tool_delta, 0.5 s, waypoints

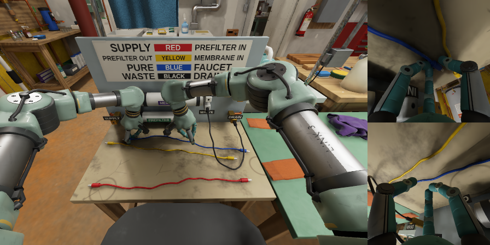R 31 465 432, 28 96 4, -23 3 97, 19, tips 0 -36 146, 7 4 146, -7 4 147. L -260 512 473, -28 96 0, -12 -3 -99, 13, tips 0 31 147, 5 -1 146, -8 -3 148. Base. Head 0 41. Camera 527, 0 66 75, 100 0 0

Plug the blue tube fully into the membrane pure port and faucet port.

R501500500500500499499t500500500i500499500m501500500 L500501504500500500487t500491500i499499500m504501499 B500500500 E500500
